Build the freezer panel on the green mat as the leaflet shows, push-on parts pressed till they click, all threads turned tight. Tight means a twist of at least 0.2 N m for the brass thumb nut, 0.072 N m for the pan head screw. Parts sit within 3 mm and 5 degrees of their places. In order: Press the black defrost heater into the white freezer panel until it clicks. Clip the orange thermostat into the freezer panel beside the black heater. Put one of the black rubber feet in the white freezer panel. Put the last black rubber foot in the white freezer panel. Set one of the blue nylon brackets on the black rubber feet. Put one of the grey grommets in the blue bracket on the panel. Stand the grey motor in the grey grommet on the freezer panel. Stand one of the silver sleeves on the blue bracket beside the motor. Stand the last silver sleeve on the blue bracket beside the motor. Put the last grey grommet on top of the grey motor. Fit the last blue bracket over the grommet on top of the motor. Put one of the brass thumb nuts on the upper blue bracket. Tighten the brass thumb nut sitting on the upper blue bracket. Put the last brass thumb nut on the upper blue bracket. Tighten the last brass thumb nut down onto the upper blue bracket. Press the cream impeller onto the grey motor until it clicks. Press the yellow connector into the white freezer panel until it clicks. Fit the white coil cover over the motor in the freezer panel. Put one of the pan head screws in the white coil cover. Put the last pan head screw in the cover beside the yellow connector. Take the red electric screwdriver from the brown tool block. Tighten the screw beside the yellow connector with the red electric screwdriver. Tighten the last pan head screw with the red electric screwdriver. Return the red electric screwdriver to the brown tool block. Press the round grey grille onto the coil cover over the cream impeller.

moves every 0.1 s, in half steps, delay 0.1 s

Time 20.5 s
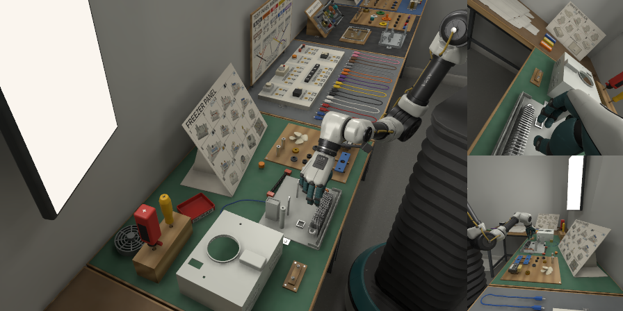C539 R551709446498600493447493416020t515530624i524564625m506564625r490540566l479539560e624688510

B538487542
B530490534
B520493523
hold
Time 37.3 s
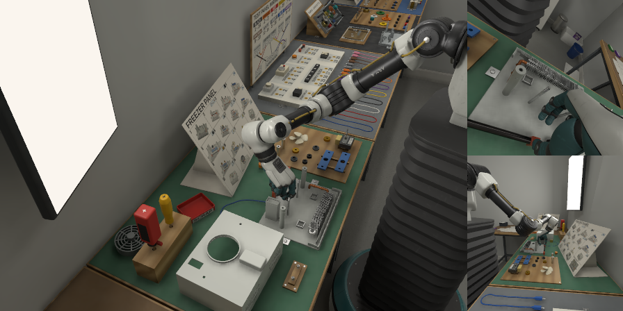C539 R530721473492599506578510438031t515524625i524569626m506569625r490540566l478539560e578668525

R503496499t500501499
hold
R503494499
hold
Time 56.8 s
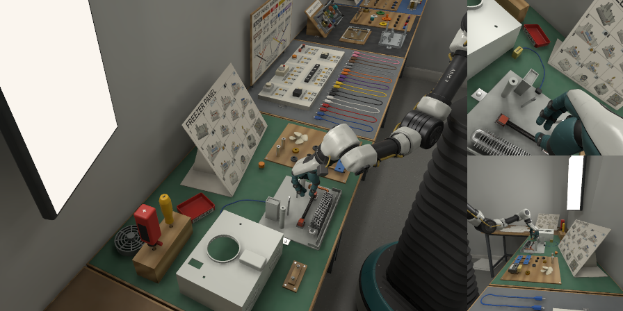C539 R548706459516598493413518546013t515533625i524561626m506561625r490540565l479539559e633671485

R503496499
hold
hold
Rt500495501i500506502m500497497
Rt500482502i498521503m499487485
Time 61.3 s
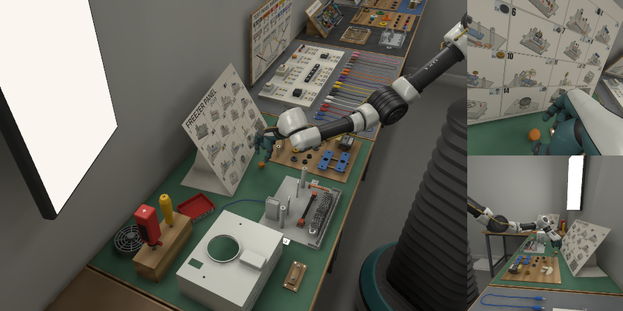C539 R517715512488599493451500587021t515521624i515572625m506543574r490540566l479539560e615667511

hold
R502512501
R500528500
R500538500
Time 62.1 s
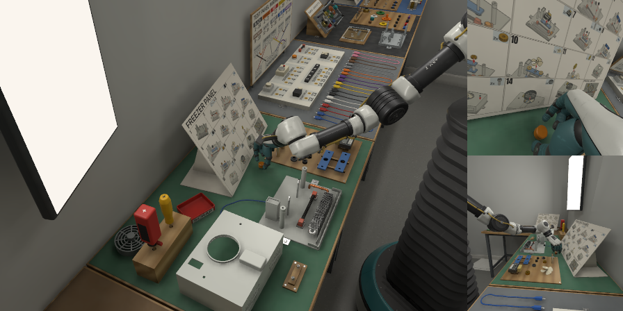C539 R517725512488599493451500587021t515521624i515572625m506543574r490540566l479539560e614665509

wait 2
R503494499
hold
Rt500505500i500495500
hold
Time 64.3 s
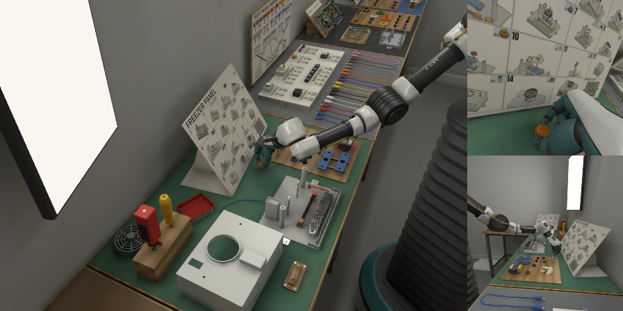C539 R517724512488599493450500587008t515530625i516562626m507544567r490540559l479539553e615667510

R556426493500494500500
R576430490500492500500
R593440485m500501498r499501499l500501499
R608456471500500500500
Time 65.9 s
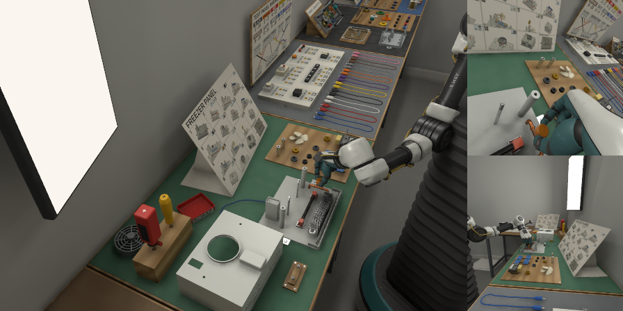C539 R563717481486599497478500597008t515530625i516562625m507545563r490542556l478542551e647681492

R501498498500502500500
R499502497498502499500
R498506499
R500508500
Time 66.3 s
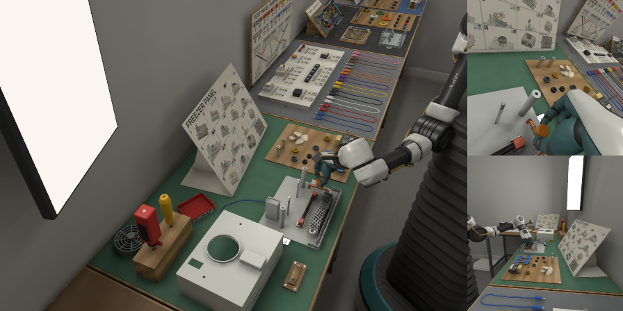C539 R562718481486599496478501598008t515530625i516562625m507545563r490542556l478542551e646681492

R502508501
R504508499
R503508499
R503508499
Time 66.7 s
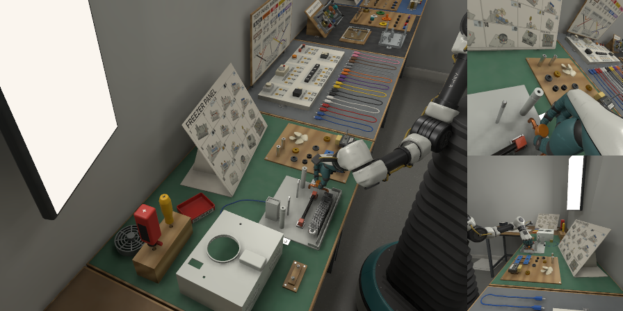C539 R562720481486599496478501598008t515530625i516562625m507545563r490542556l478542551e646681492

hold
hold
Rt502510497r500501500
R503502499t503520493i503482493m500500501r500500501l500499501
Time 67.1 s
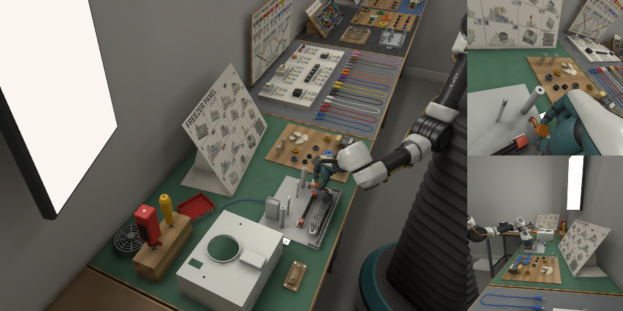C539 R562721481486599496478501598008t515530625i516562625m507545563r490542556l478542551e646681492

R503506499t504531487i505471487
R503508499t504534484i506467484l500500501
R503512499m500500499r500501499
R503516499
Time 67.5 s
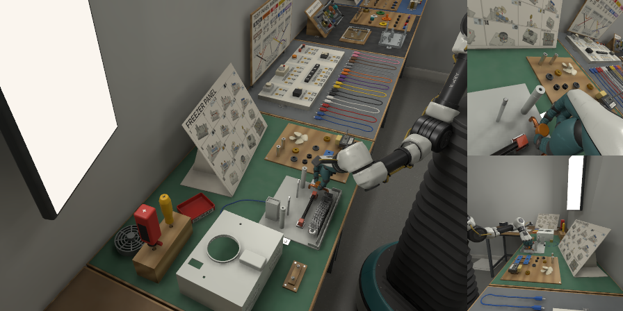C539 R562721481486599496478501598006t516532624i516561625m507545564r490542557l478541552e646681492

R503518499t504533485l500500499
R504522499
R504524499
R504528499
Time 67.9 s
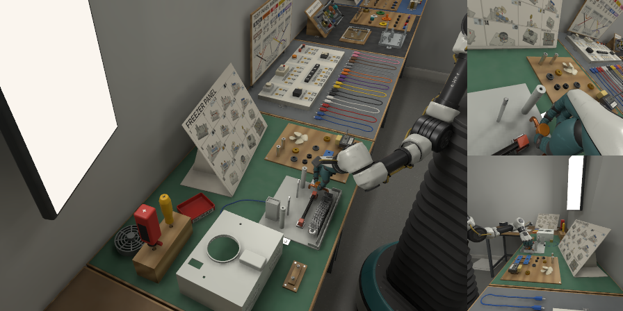C539 R562722481485599496478501598006t516532624i516561625m507545563r490543556l478541551e646681493

R504530499
R504534499
R505532498
R499498497500500500500
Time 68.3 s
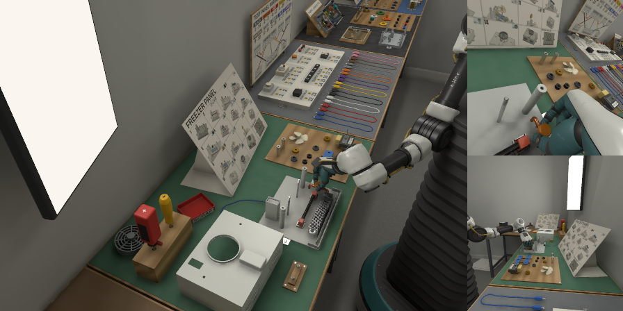C539 R562723481484599497479500598005t519532624i516560625m507545563r490543556l478541551e646681493

R499498497
hold
hold
hold
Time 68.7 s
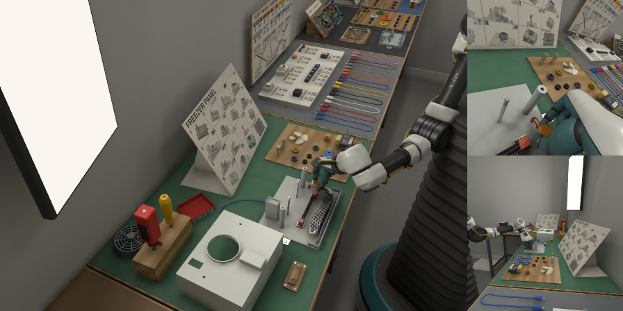C539 R561723481484599497479500598005t518532624i516560625m507545563r490543556l478541551e646681493

hold
R501498498
R501494498
hold
Rt502530487i506471486
Rt501522492i504478491m500501499r499500499l501501500
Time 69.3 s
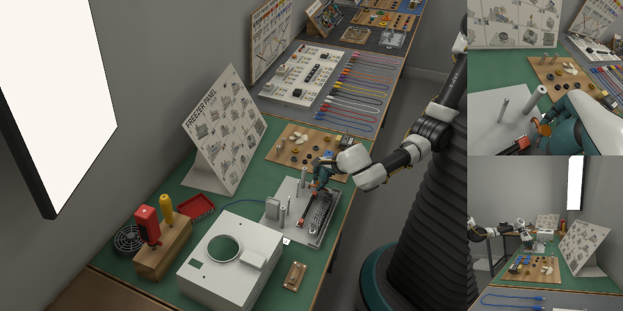C539 R561722481485599497479500598005t518532624i516560625m507545563r490543556l478541551e646681493

Ri504479491
Rt502525490i505476489
Rt501513496i502487496
Rt501500500i499500500m500499501r501500500l500499500
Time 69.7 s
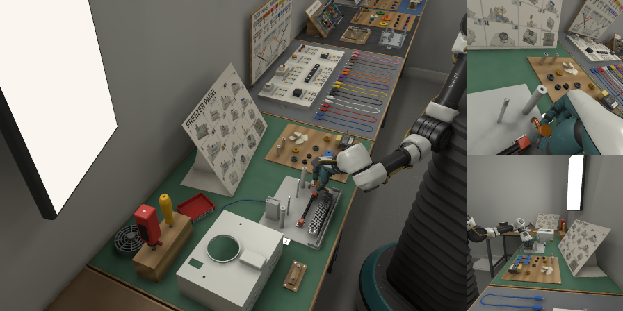C539 R561722481485599497479500598006t517532624i516560625m507546562r489543555l478542551e646681492

Rt501498500i500502500
R503496499t501496500i500504500
Rt499493500i500507500m500500502r500499502l500499501
Rt498494500i500508500m500497504r500499503l500499503
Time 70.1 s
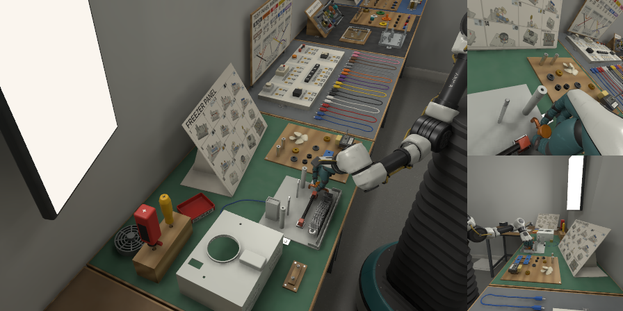C539 R561722481485599496479500598012t518527624i516564625m507545563r490543556l478541551e646681492

Rt498497500i500505500m500499507r500498507l501498506
Rt498499500r500498506l501500504
Rm499501506r500499502l501500503
Rm499500505r500500502l500500502
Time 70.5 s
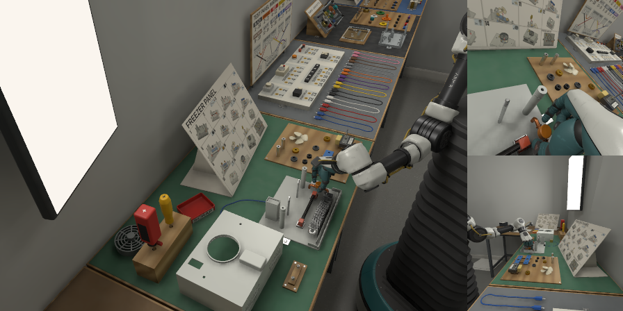C539 R561722481485599496479500598017t516524624i516569625m507543570r491540562l478540556e646681492

Rm500500502r500500502
Rm500500502r499500503l500500502
hold
R502492501r500500502l501499502
R502468505500494500500t500505499i500495499m500501500r500500501l501499501
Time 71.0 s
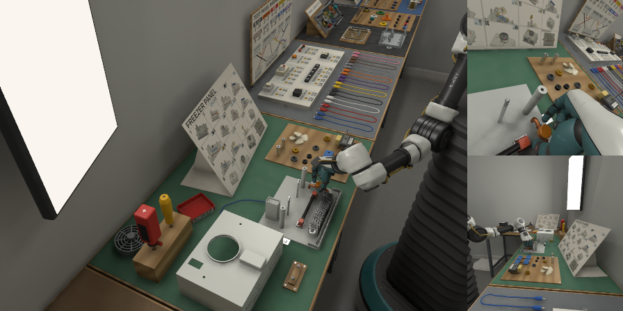C539 R561722481485599496479500598017t515524624i516570625m506543574r490540565l478540558e646681493

R502444513500486500500t499500500i499500500m500501500r500500501
R502448546500470500500t500507499i500494499m500500499r500500499
R501470579500456500500t500499501i500501501m500500501r500500501
R502488601501446498500t501505499i501494499m500500499r500500499
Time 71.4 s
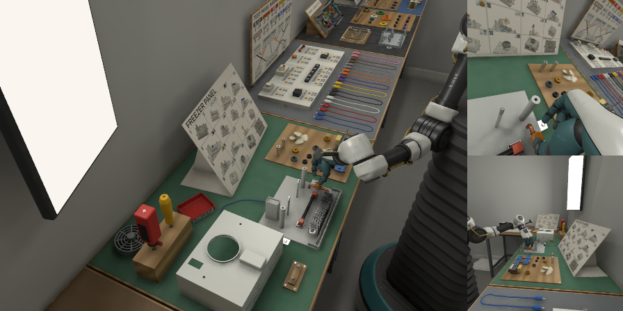C539 R561715486486599494466500594012t515528624i515566625m506543573r490540565l479539559e649685500

R498488597502442501500t500496501i500503501m500500501r500500501
R500486594502442501500
R501486590502442501500
R501486592503446499500
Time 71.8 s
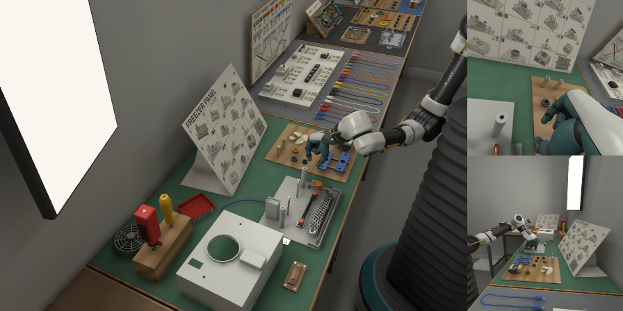C539 R561713505489599490434500575015t515526624i516568626m506543574r490540566l479539559e653689526

R501490596503448499500
R502506582500456500500
R505526562500466500500
R505530532498480499500
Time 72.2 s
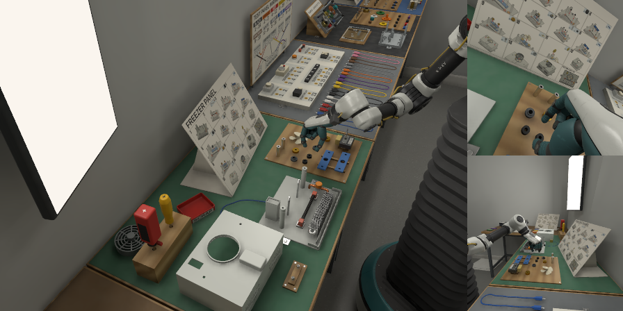C539 R561713522493599488414500550016t515525625i516569626m506543574r490540566l479539559e654680559

hold
hold
hold
hold
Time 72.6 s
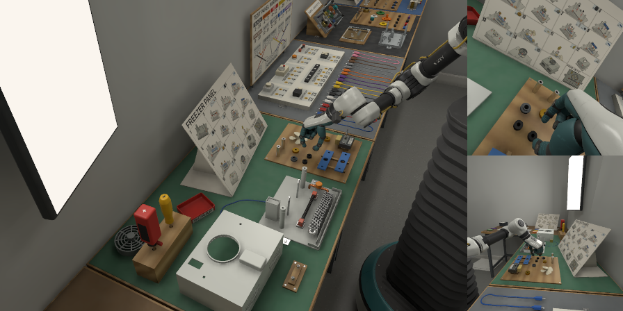C539 R561716524494599487411500545016t515525625i516569626m506543574r490540566l479539559e655678563

R500498500
hold
R498500499
R496500499
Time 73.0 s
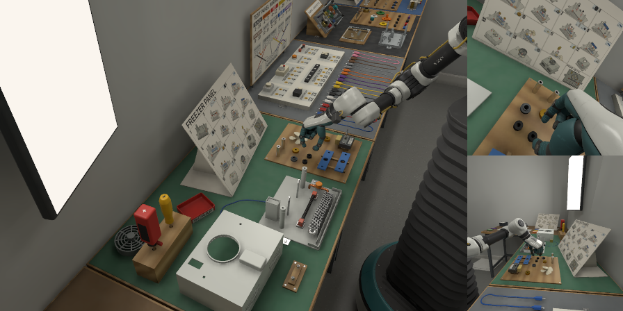C539 R561716525494599487411500545016t515525625i516569626m506543574r490540566l479539559e655678563

hold
hold
hold
R503512497502500501500t500501500i499500500
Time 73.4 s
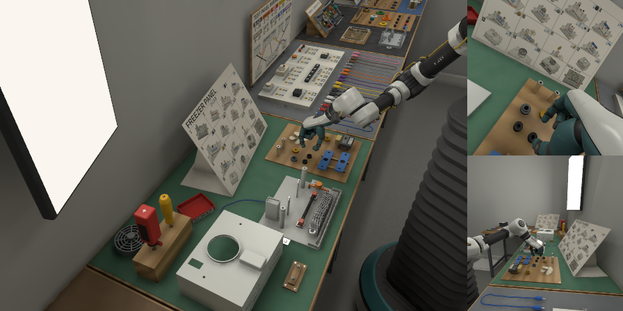C539 R561717525494599487411500545016t515525625i516569626m506543574r490540566l479539559e654678563

R505528493
R505540493
R502536494
R501528496
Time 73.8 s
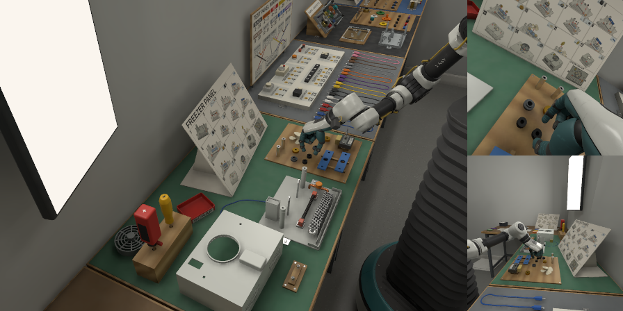C539 R561723524494599488411500545016t515526625i515569626m506543574r490540566l479539559e657681559

R501520498
hold
hold
hold
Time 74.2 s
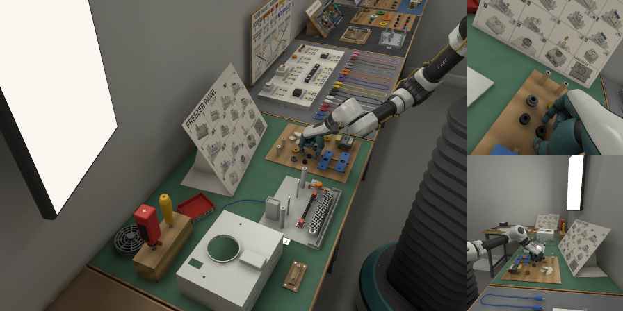C539 R561726524494599488411500545016t515526625i515569626m506543574r490540566l479539559e658682557

hold
hold
R501498496
R501496496
hold
R501496496
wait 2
Rt500505500i501493500
hold
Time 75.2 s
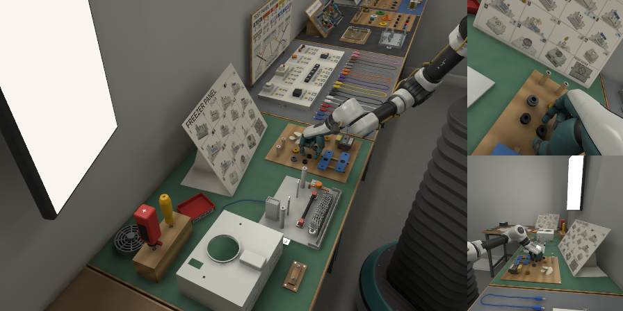C539 R562726524494599488411500545015t515526625i515569626m506543574r490540566l479539559e658682557

Rt500505500i501493500
Rt500505500i500493500
Rt500505500i500494500
Rt500501499i500497499
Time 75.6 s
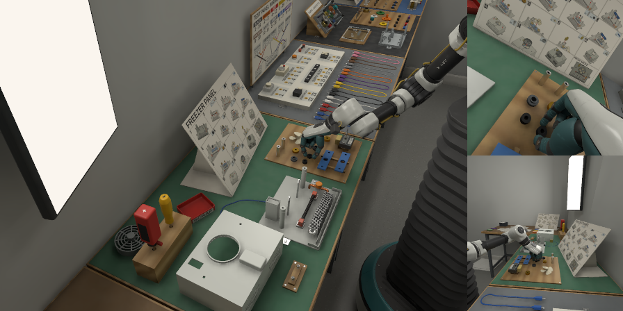C539 R562726524494599488411500545006t515531625i516561626m506543574r490540566l479539559e658682557

Rt500505498i501494497m500500499r500500499
Rt500508497i501491496m500500497r500500497l500500498
Ri501492498l501500497
Rt501509498i501493498m500500497r500500497
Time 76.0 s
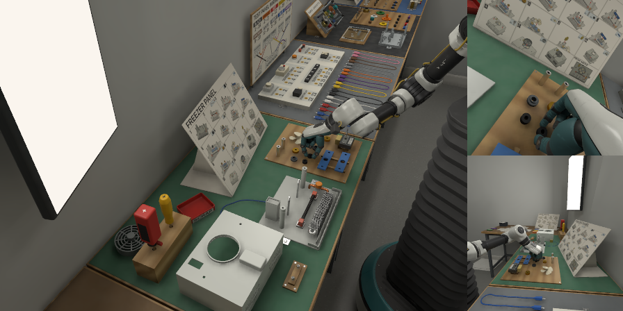C539 R562726524494599488411500545005t515532624i516559625m506544573r490540564l479539558e658682557

Rm500500497r500500497l501501497
Ri501492497m500500497r500500497
Rm500500497r500500497l500500498
R501494496m500500497r500500497l500500498
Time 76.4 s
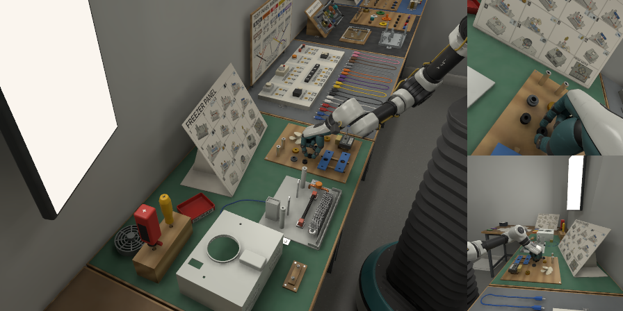C539 R562726524494599488411500545004t515532624i516559625m506544569r490540561l479540555e658682557

R504476482500494500500m500500497l500500498
R507458462500486500500
R516454427500480500500m500500497r500501498l500501498
R523464398500478500500
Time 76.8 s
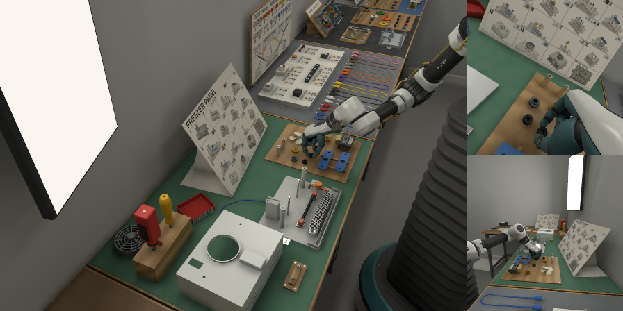C539 R562721520494599487408500540004t515532624i516559625m507544566r490540558l479540553e658683554

R524466377500470500500
R517462376500460500500m500501498r499501499l500501499
R508456384500450500500
R498454395501446498500
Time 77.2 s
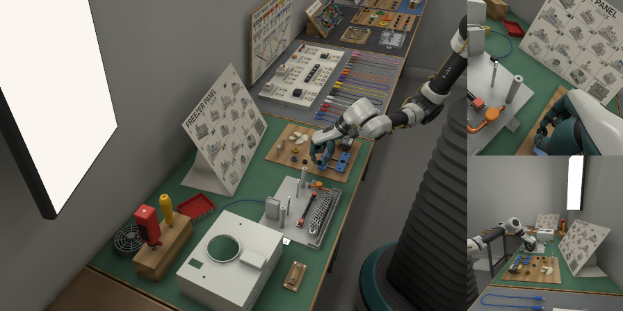C539 R566715497497599487402500520005t515532624i516559625m507544563r490541557l478541551e661690533

R471450404500446500500r500502499
R444448414500448500500
R415452430500454500500
R402460447498464499500
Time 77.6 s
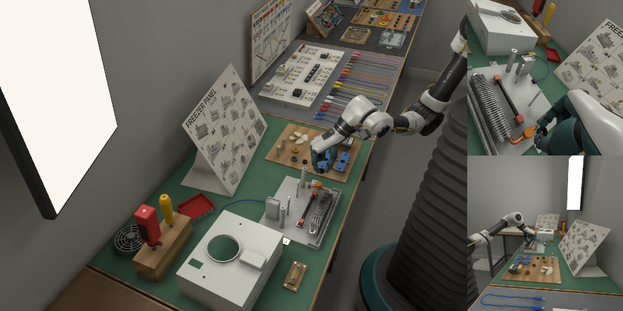C539 R560706480502599487401500485005t515532624i516559625m507545563r490543556l478541551e647687521

R411484465498474499500
R438504477498484499500
R470512489500492500500
R491504497
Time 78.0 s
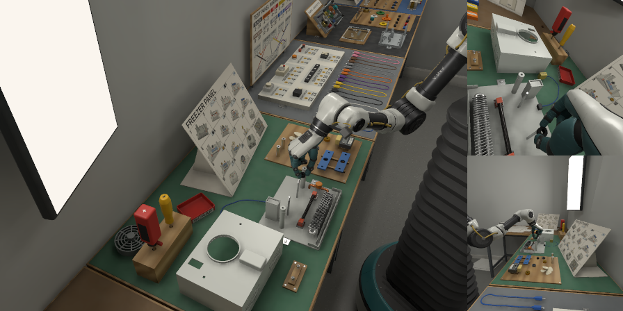C539 R544704473505599487405501469005t515532624i516559625m507545563r490543556l478541551e634682517

hold
hold
hold
hold
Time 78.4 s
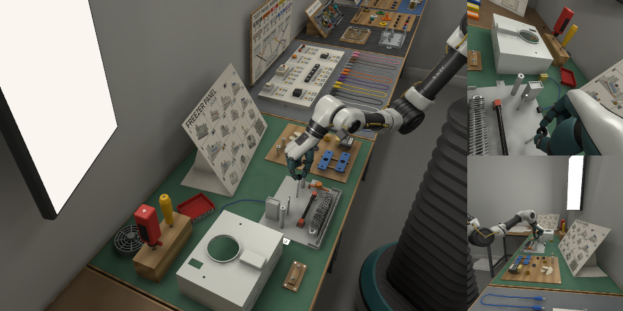C539 R544704473505599487405501468005t515532624i516559625m507545563r490543556l478541551e634682517

hold
R504498499
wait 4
R502500501
R502504501
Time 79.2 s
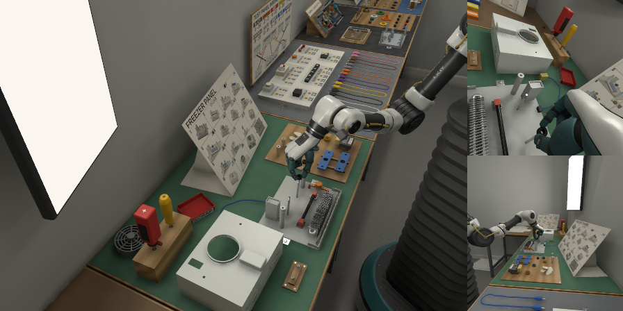C539 R544705473505599487405501469005t515532624i516559625m507545563r490543556l478541551e634682518

R504506501
R504506499
R503504499
R503504499
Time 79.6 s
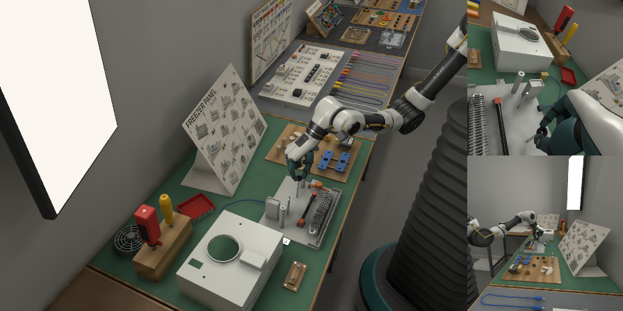C539 R544706473505599487405501469005t515532624i516559625m507545563r490543556l478541551e635682518

R503502499
hold
hold
hold
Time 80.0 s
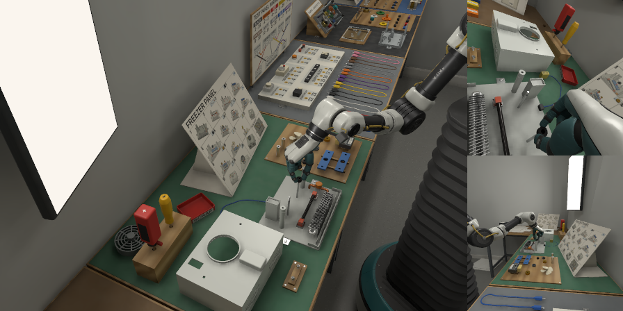C539 R544707473505599487405501469005t515532624i516559625m507545563r490543556l478541551e635682518

hold
hold
R503494499
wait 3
R503518499
R503542499
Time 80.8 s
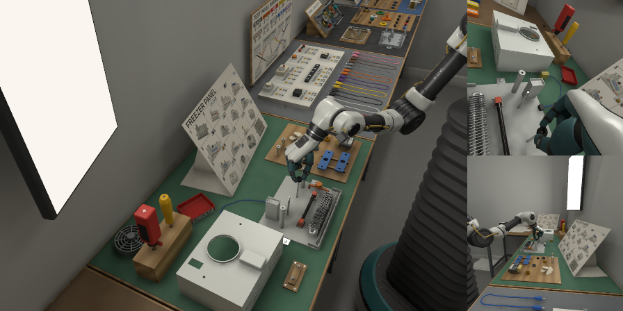C539 R544707473505599487405501469005t515532624i516559625m507545563r490543556l478541551e635682518

R504560499
R503560499
R503558499
R503554499
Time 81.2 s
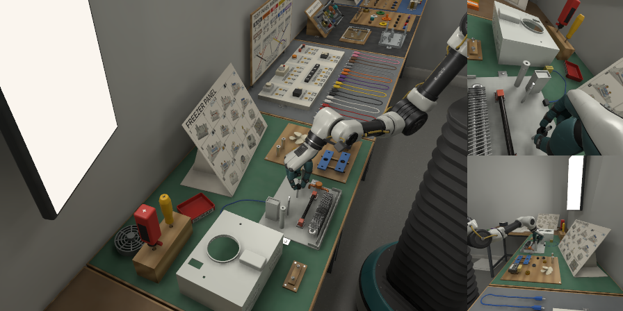C539 R544718473505599487405501468005t515532624i516559625m507545563r490543556l478541551e638683517

R503538499
R502522501
R502508501
hold
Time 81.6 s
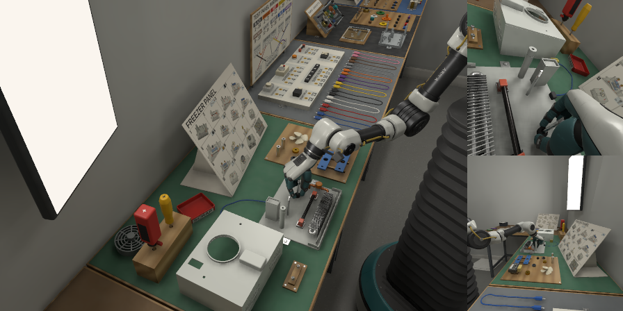C539 R544726473505599487405501468005t515532624i516559625m507545563r490543556l478541551e639684517

R503498499t500510497i501493498
hold
hold
Rt501504499i501496499
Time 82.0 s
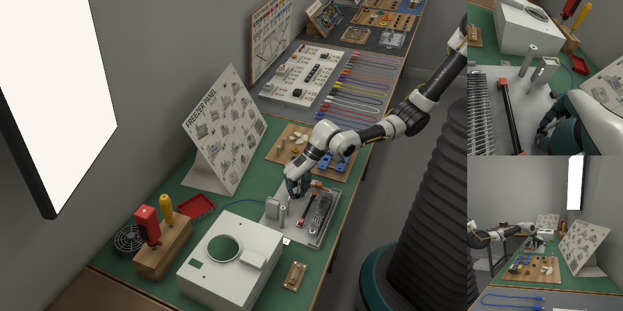C539 R544726473505599487405501469005t515533624i516560626m507545563r490543556l478541551e639684517

Rt500499500i500499500
Rt501497500i500502499
Rt500495500i499504499
Rt500494500i499507500m500500502r500499502l500499501
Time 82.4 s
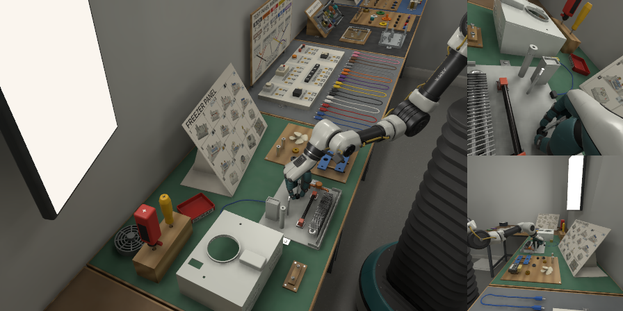C539 R544726473505599487405501469008t515530624i516561625m507545563r490543556l478541551e639684517

Rm500497504r500497503l500498505
Rt500498500m500500505r500499505l500499504
Rm500498506r500499503l500499503
Rm499502505r500501505l501499504
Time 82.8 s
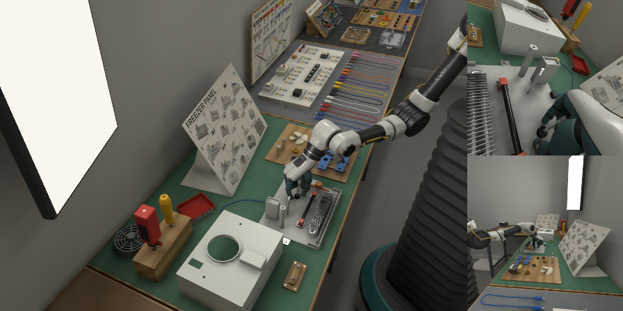C539 R544726473505599487405501469015t515525624i515567626m507543567r490541560l478540555e639684517

Rm499500506r500499505l501499504
Rr500499505l501500504
hold
Rm500500502
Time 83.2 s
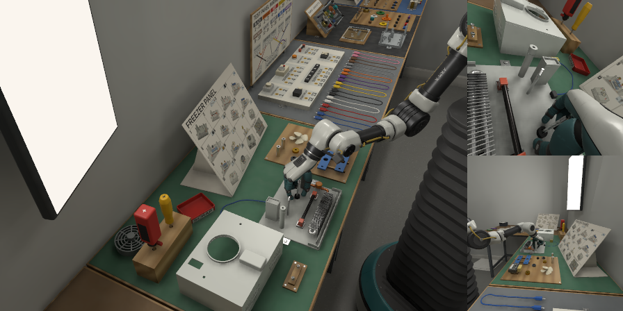C539 R544726473505599487405501469015t515526624i515568626m506543573r490540566l479539559e639684517

R503490499i500501500
R503462499
R502426501
R501390504
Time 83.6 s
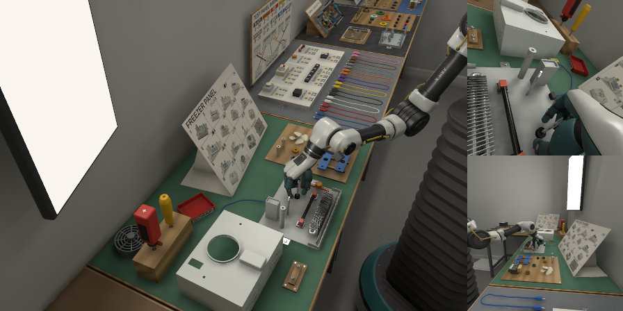C539 R544720473505599487405500469016t515526624i515569626m506543574r490540566l479539559e638684518

R502374513
R503378537500502500500
R506398564500502500500
R516438597500502500500
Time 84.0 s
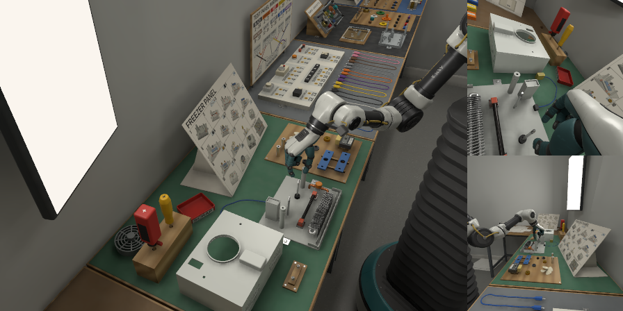C539 R544698479504599487405500470016t515526624i515569626m506543574r490540566l479539559e633681525

R528478617500502500500
R541514626
R548532620
R546556608500498500500
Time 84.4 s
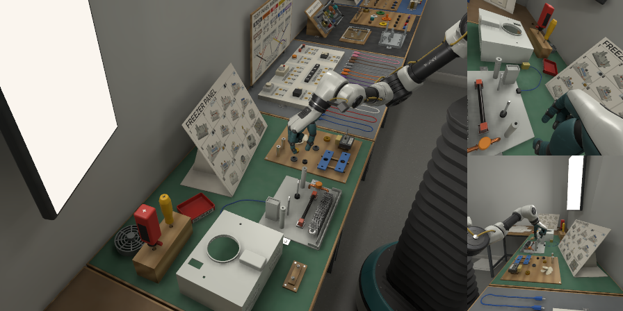C539 R550699502503599487404499471016t515526624i515569626m506543574r490540566l479539559e637672559

R537574590498496499500
R525584565
R513578539500498500500
R507552515
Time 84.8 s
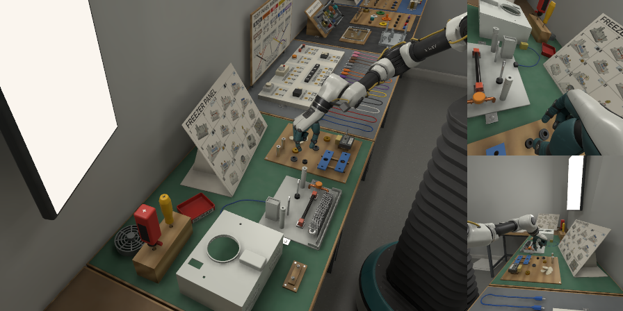C539 R556713516504599486405500469016t515526624i515569626m506543574r490540566l479539559e644663576

hold
hold
hold
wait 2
R499498497
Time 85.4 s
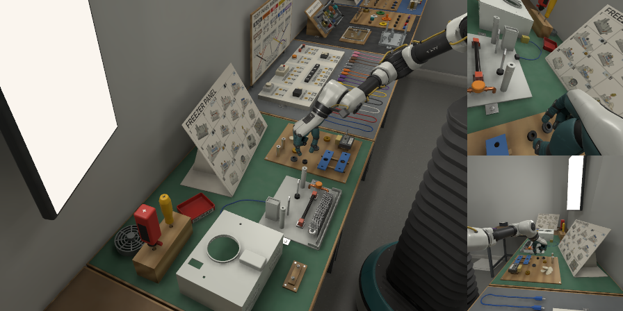C539 R556716517504599487405499469016t515526624i515569626m506543574r490540566l479539559e645664576

hold
R499498497
hold
hold
R501514496
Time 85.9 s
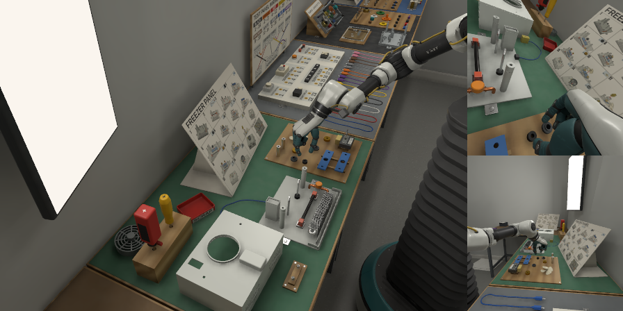C539 R556716517504599487405499469016t515526624i515569626m506543574r490540566l479539559e645665575

R505528493501500498500
R505540493
R502536494
R501530498
